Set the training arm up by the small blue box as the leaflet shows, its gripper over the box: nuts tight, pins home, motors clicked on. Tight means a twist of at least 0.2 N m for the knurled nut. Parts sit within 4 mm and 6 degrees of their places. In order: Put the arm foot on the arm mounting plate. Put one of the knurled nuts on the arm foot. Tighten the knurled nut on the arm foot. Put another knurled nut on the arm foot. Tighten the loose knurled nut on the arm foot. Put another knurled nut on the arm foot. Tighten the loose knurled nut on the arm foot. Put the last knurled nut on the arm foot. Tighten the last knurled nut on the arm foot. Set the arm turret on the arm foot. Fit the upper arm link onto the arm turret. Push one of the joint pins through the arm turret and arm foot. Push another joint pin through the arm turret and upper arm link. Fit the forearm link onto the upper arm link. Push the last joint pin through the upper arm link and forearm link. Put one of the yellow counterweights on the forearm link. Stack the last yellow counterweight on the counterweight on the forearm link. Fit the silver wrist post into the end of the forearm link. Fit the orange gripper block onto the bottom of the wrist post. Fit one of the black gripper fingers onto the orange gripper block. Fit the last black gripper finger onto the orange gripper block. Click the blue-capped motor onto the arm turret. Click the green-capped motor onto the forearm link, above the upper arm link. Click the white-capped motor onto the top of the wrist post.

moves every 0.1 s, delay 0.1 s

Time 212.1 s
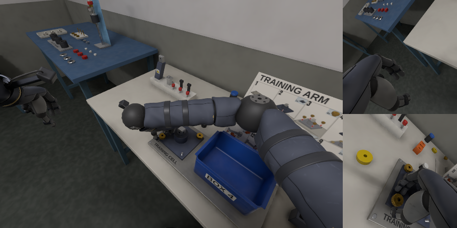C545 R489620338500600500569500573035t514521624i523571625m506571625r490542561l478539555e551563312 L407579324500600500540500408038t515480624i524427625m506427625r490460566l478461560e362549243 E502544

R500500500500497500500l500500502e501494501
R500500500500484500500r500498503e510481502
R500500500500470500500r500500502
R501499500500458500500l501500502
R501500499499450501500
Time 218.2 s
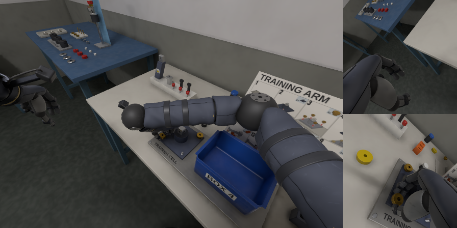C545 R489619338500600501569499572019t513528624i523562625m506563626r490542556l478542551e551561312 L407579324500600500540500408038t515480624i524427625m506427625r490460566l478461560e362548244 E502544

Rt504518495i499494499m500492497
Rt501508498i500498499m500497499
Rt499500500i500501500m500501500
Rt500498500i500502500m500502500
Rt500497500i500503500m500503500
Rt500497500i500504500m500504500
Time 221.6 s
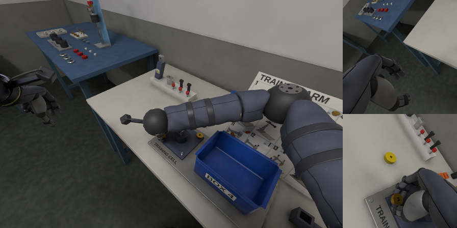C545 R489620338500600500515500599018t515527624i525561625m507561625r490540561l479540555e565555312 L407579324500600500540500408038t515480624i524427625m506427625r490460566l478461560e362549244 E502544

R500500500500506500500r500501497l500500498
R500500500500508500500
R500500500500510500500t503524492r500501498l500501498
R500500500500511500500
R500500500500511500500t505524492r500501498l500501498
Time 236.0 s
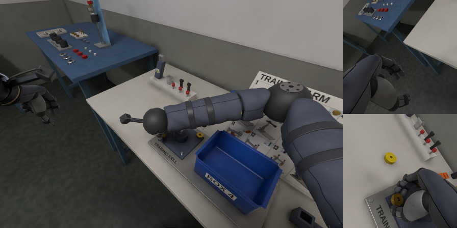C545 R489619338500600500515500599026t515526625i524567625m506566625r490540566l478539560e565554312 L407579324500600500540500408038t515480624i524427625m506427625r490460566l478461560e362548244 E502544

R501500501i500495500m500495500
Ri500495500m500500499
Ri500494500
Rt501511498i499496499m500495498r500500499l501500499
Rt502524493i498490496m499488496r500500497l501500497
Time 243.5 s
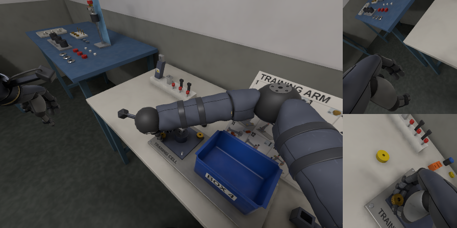C545 R489619338500600500538500593018t512528624i525560625m507562625r490542557l478541551e558555313 L407578324500600500540500408038t515480624i524427625m506427625r490460566l478461560e362548244 E502544

R501500500500511500500t507525492i497488496m499488495r500502499
R501500499500511500500t508528490i497487495m499486494
R501499499500511500500t510531488i497485494m499484492
R501499500500511500500
R501499500500512500500t512530488
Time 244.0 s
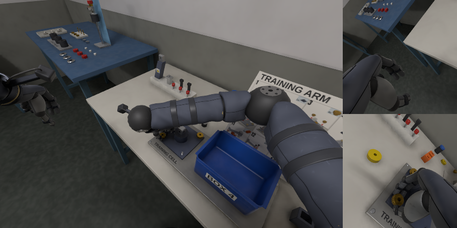C545 R489619338500600500556500583017t509528623i525559625m507562625r490543556l478542551e554557312 L407578324500600500540500408038t515480624i524427625m506427625r490460566l478461560e362548243 E502544

R501499499500511500500t513531488
R501499499500509499500
R501499499500507500500t515531488m498483492
R501499499500504500500
Rt517531488
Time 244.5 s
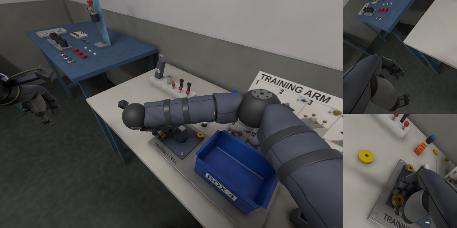C545 R489619338500600500568500573016t508529623i525558625m506562625r490543556l478542551e551559312 L407579323500600500540500408038t515480624i524427625m506427625r490460566l478461560e362548243 E502544

hold
Rt518531487i495485493
Rt511519495i497491497m501491496
Rt502503499i499498499m500498499
Rt499499500i501500500m500501500
Rt500498500i500502500m499502500
Rt500497500i500503500m500504500
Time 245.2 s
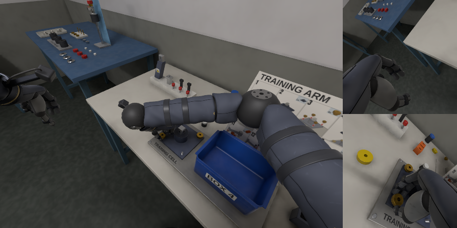C545 R489619338500600500568500573020t508527623i526560625m504563625r490543556l478542551e551559312 L407578324500600500540500408038t515480624i524427625m506427625r490460566l478461560e362548244 E502544

Rt502495500i500508500m500506500r500499501l500499501
Rt505494500i499511500m501507500r500499502
Rt505497501i498508500m501506500r500498506l500499504
Rt505499501m502504500r500499504l501497505
Rt503501501r500498507l501498506
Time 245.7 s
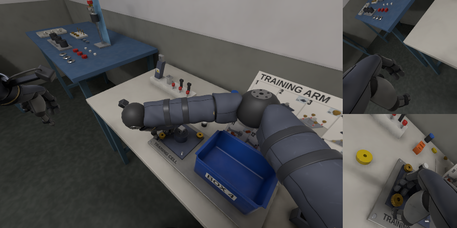C545 R489619338500600500569500573035t512521624i525571625m505571625r490542559l478541553e551559312 L407578324500600500540500408038t515480624i524427625m506427625r490460566l478461560e362548244 E502544

R500498500500497500500r500499505e503495500
R500493500500488500500r500499504l500501503e508481501
R500492500500479500500r500500502l500500502e515477501 Le501499500
R501498500500471500500e524485500
R501504500500468500500e528499500
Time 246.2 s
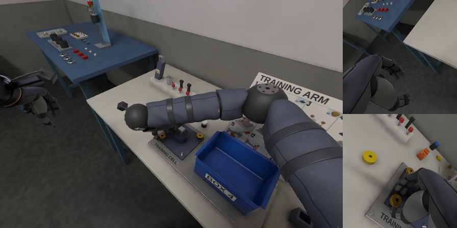C545 R489617338501600500550500586035t515522624i524571625m506572625r490540566l478539559e557552313 L407579324500600500540500408038t515480624i524427625m506427625r490460566l478461560e362549244 E502544

R500505500500472500500
R500505500500480501500t500506500i500496500m500496500
R500504499500490501500
R500500500500497500500m500496500
Rt500500499i500496500m500496500
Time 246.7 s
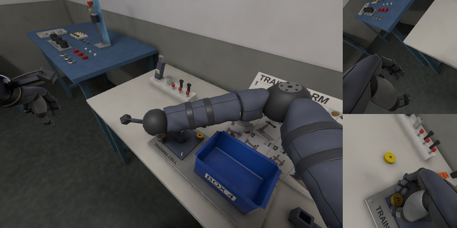C545 R489620338500600500515500599028t514525625i524568625m506569625r490540566l478539559e565554312 L407579324500600500540500408038t515480624i524427625m506427625r490460566l478461560e362548243 E502544

Rt501499499m500496500
Ri500496500m500496500
R500500500i500496500m500496500
Rt500499500i500496500m500496500
Ri500496500m500496500
Rt500502500i499499500m500499500
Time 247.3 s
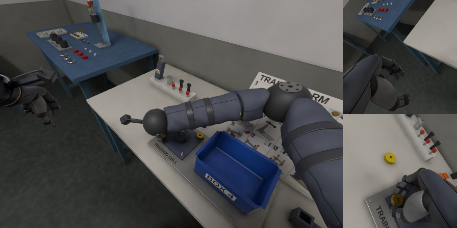C545 R489620338500600500515500599023t515524624i524562625m506562625r490540566l478539559e564554312 L407579324500600500540500408038t515480624i524427625m506427625r490460566l478461560e362548243 E502544

Rt501516497i498494498m500494497r500500498l501501499
Rt503528491i498488495m499488494r500500497l501500497
Rt503532488i498485494m499485492
Rt503529489m499486493r500500497l501500497
Rt501523493i498487496m500488495r500500497l501501497
Rt501526491i497486495m500486494
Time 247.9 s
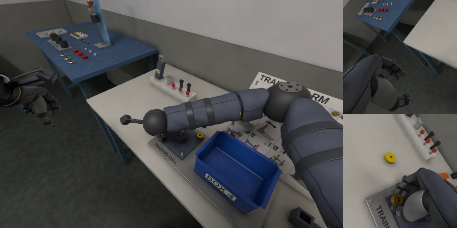C545 R489620338500600500515500599019t516527624i524561625m506561624r490540562l479539555e564554312 L407579324500600500540500408038t515480624i524427625m506427625r490460566l478461560e362548243 E502544

R500500500500501500500t502529489i497484494m500485493r500500497l500500498
R500500500500504500500t502531488m499484493l500500498
R500500500500507500500r500501497l500500498
R500500500500509500500l500501498
R500500500500510500500i497484494
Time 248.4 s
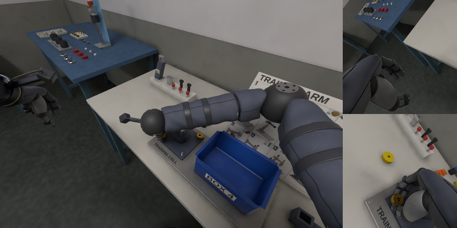C545 R489620338500600500524500597018t514527624i524560625m505561625r491541558l479540552e562555312 L407579324500600500540500408038t515480624i524427625m506427625r490460566l478461560e362548243 E502544

R501500500500511500500r499501499l500501499
R501500500500511500500
R501500500500511500500
R501500500500511500500t507531488r500501499l500501499e490500500 Le501500500
R501500499500511500500
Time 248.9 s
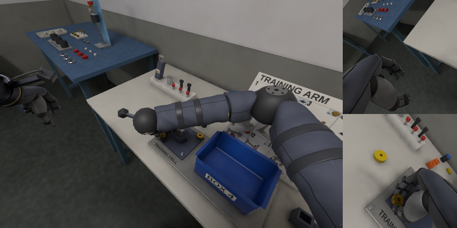C545 R489620338500600500544500590017t510528623i524559625m506561625r490542557l478541551e557556313 L407579323500600500540500408038t515480624i524427625m506427625r490460566l478461560e362548243 E502544

R501500499500511500500
R501500500500511500500t510531488m500484492r500501499
R501500499500512500500
R501500499499512500500
R501500499499511500500t513531488m498483492
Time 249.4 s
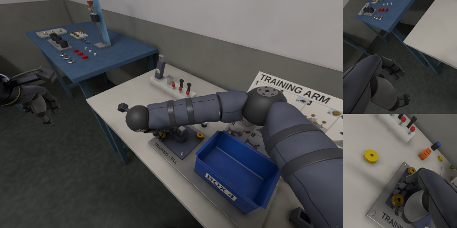C545 R489620338500600500561500579017t508528623i525558625m507562625r490543556l478542550e553558312 L407579324500600500540500408038t515480624i524427625m506427625r490460566l478461560e362548243 E502544

R501500499500509500500
R501500499500507500500t516531488
hold
Rt518531488
hold
Ri496485493
